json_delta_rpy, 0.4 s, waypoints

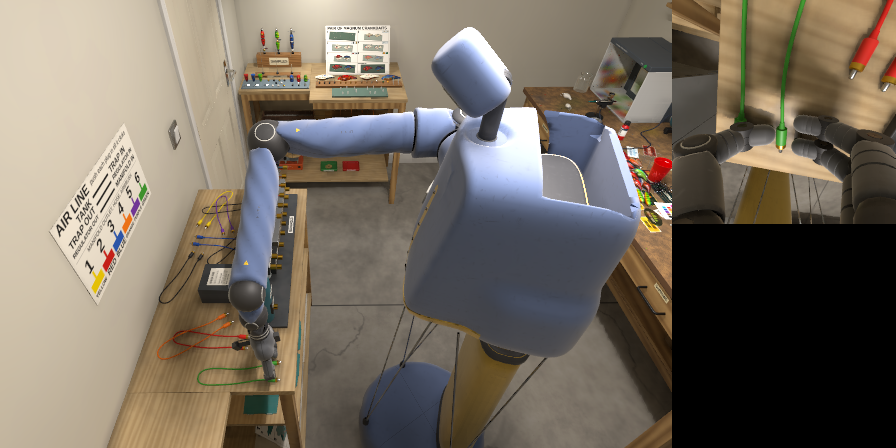R 526 281 859, -6 -4 -100, 47 -88 1, 19, tips 0 -22 158, 15 20 160, -15 20 160. Base. Camera 143 859 2076, 21 -70 -69, -96 -28 0

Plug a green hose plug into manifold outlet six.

{"arm": {"position": {"x": 7.0, "y": -16.7, "z": 2.0}, "rotation": {"roll": 0.1, "pitch": -0.1, "yaw": -1.8}, "thumb": {"thumb_x": 0.0, "thumb_y": -0.4, "thumb_z": -0.5}, "index": {"index_x": 0.0, "index_y": 0.1, "index_z": 0.2}, "middle": {"middle_x": 0.0, "middle_y": 0.0, "middle_z": -0.5}}, "base": {"forward": 0.0, "left": 0.1, "turn_left": 0.0}}
